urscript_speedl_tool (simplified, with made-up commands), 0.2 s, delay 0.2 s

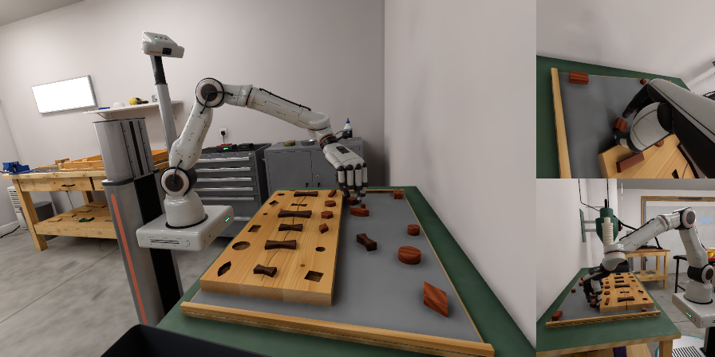R 269 324 912, 2 100 -4, 45 -5 -89, 19, tips 21 38 177, 22 95 178, 9 61 105, -14 57 94, -30 55 84. Base. Camera 369, -3 25 97, 99 10 0

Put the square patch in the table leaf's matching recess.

speedl(in_tool([0.000, 0.000, 0.003, 0.00, 0.00, 0.00]), a=5)
rq_move(226)
set_thumb([0.001, -0.003, 0.003])
set_index([0.000, 0.005, 0.002])
set_middle([0.000, 0.000, 0.000])
set_ring([0.001, 0.000, 0.009])
set_little([0.000, 0.000, 0.000])
set_base([0.000, 0.000, 0.00])
